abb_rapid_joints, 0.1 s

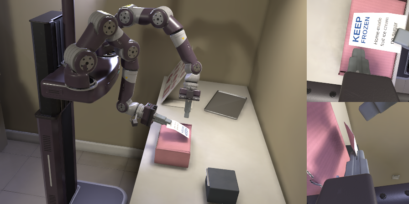R joints -45 38 84 66 56 -85 -86, 427 -81 943, 97 -19 -16, 16 0 99, 0. L joints -14 47 25 75 -131 -37 64, 505 -26 963, 0 -47 -88, -100 -2 1, 0. Torso joints 817. Base. Camera 477 -1278 1667, -9 88 -46, 99 15 8
T_ROB_R: MoveAbsJ [-45.3,38.0,84.0,65.8,55.9,-85.3,-85.5], vmax, fine, tool0;
T_ROB_R: g_MoveTo 0.3;
T_ROB_L: MoveAbsJ [-13.9,46.8,24.6,74.9,-130.7,-37.1,64.0], vmax, fine, tool0;
T_ROB_L: g_MoveTo 0.0;
Set_torso [816.6];
Set_base [0.0,0.0,0.0];

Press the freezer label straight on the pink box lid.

T_ROB_R: MoveAbsJ [-46.7,44.9,83.3,60.8,57.1,-85.9,-84.2], vmax, fine, tool0;
T_ROB_R: g_MoveTo 0.0;
T_ROB_L: MoveAbsJ [-14.2,47.0,24.5,74.7,-130.6,-37.0,64.2], vmax, fine, tool0;
Set_base [0.1,-0.1,0.0];
